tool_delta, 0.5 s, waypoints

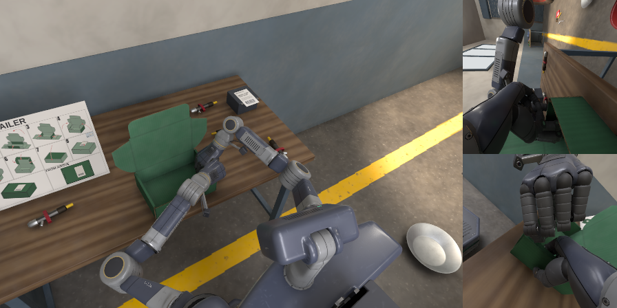R 0 1055 800, -5 100 -3, -77 -6 -64, 5, tips 15 38 123, 22 59 125, 5 57 124, -12 57 121, -27 56 109. L 14 988 767, -21 64 73, -90 17 -41, 0, tips 17 -40 106, 20 -52 107, 7 -43 68, -10 -41 60, -21 -40 55. Base. Camera 1085, 7 75 65, 100 -9 0

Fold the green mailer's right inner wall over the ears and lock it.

R500500501500500500495t499506498i500494498m500496498r500500500l500500500 L509501510499500499500t501498499i500502499m500500500r500501500l500500500 B500500500
